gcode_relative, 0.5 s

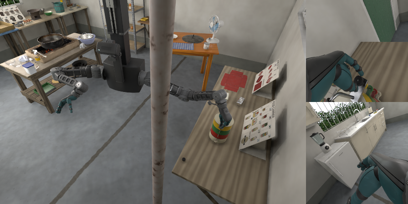R 504 -286 297, 81 17 -55, 13 -98 -12, 96, tips 15 -12 123, 21 106 124, 4 106 125, -13 107 122. L 296 850 238, 0 0 -100, -75 -66 0, 5, tips 0 -32 125, 30 -60 126, 7 -44 70, -10 -41 63. Base. Camera 1248 593 1219, -72 -19 -66, -25 97 -1

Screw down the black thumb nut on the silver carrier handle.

T2 G91 G1 X0.0 Y0.0 Z0.0 A0.0 B0.0 C0.0 S17.5
T2 M100 (thumb) 17.2 7.7 0.5
T2 M100 (index) -15.8 -7.3 0.1
